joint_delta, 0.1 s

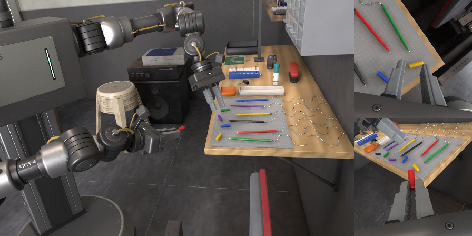R joints 58 1 -68 83 -34 -4 -122, 503 248 100, 5 96 -28, 100 -6 -6, 9. L joints 105 79 -101 123 -65 -14 -58, 494 451 110, 52 -8 -85, -16 -99 0, 24. Torso joints 568. Camera 1111 -234 531, -69 57 -44, 67 74 -9

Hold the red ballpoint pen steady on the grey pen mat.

R478504520523501440574491 L485472495478487444589500
